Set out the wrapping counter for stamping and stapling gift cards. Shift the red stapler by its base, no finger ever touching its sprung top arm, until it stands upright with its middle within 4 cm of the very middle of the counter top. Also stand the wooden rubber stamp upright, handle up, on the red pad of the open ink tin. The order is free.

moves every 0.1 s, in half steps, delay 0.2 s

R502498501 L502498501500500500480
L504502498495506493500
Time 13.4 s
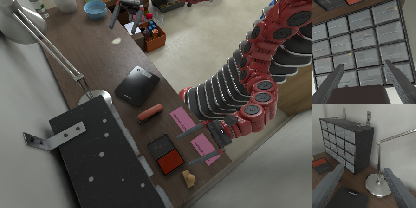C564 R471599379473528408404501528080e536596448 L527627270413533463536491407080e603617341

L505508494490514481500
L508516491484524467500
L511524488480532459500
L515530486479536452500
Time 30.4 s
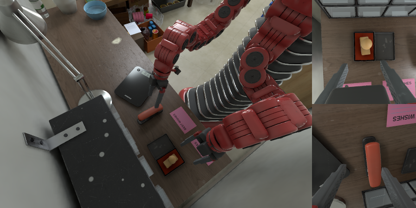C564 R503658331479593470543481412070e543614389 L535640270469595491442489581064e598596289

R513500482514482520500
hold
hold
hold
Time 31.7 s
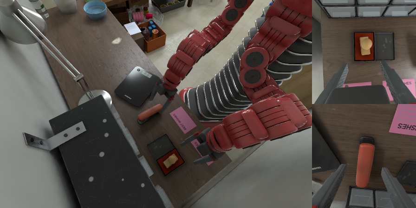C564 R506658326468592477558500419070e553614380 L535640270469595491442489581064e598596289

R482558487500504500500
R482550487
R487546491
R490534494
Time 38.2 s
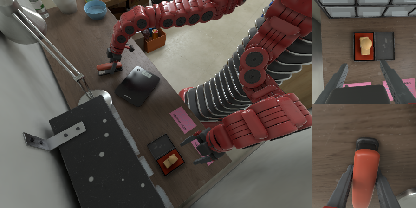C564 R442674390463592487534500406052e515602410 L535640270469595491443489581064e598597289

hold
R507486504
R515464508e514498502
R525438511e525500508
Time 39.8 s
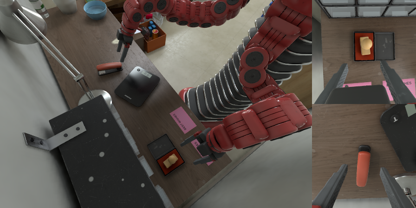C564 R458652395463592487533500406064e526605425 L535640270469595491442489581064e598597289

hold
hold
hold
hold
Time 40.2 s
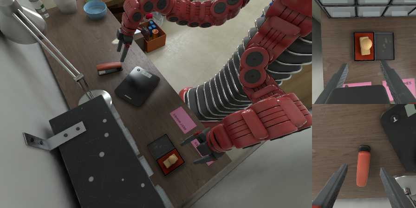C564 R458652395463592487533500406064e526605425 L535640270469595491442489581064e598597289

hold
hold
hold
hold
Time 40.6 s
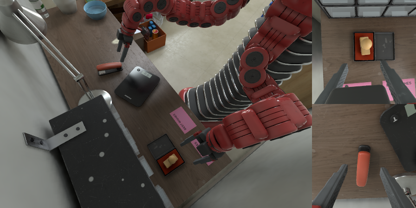C564 R458652395463592487533500406064e526604425 L535640270469595491443489581064e598597289

hold
hold
hold
hold
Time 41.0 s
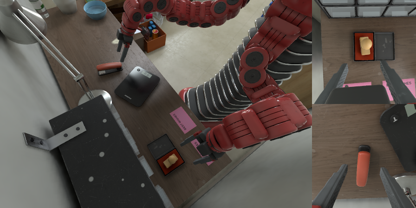C564 R458652395463592487533500406064e526604425 L535640270469595491443489581064e598597289

done
